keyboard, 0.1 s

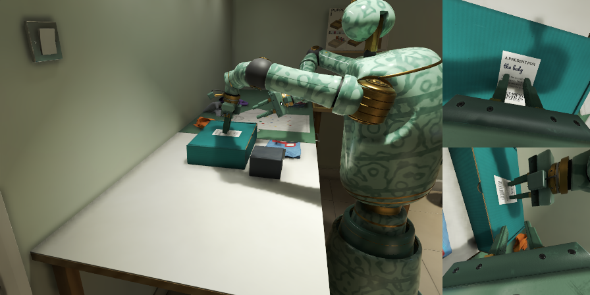R 155 331 1263, -91 42 4, -42 -91 0, 35. L 19 389 1202, -16 99 4, 23 0 97, 30. Base. Camera 1266, 0 37 93, 100 0 0

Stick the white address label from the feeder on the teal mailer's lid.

L> d9 r2 s2
